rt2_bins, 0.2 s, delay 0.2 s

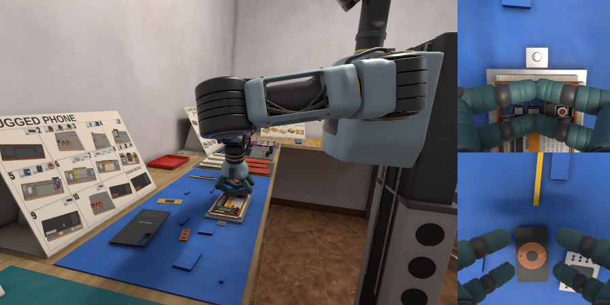R 427 -235 39, 26 3 -97, 11 -99 0, 35, tips 19 -26 110, 19 25 110, -19 26 110, -19 -26 110. L 369 -70 17, -1 -30 -95, -100 2 0, 0, tips 19 7 105, 19 -5 103, -19 -5 104, -19 6 104. Base. Camera 238 708 326, 20 -96 -21, -97 -21 6

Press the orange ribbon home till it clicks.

0 128 128 128 128 128 128 175 128 128 128 128 128 128 128 128 128 128 128 128 128 128 128 128 128 128 247 128 128 128 128 128 128 128 128 128 128 128 128 128 128 128
